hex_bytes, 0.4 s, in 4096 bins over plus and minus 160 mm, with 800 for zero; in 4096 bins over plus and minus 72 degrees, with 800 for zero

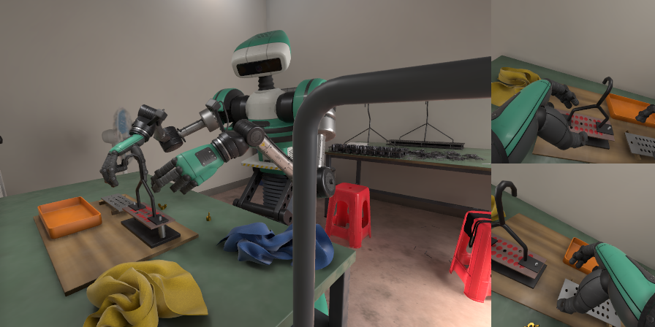R -339 180 686, 13 96 -23, -70 -7 -71, 66, tips 15 4 125, 24 85 125, 6 86 125, -10 40 66, -21 39 59. L -189 152 554, -74 59 31, 40 2 92, 49, tips 15 -10 124, 24 -73 126, 6 -76 126, -10 -40 66, -22 -38 59. Base. Camera 286, -1 21 98, 100 4 0

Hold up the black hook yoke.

80080080080080080053C8007ED8018008398018008338038008038197FE7FD8188D97659BA8458677A5BF98007517FD80182B801800852801800800800800800800800800800
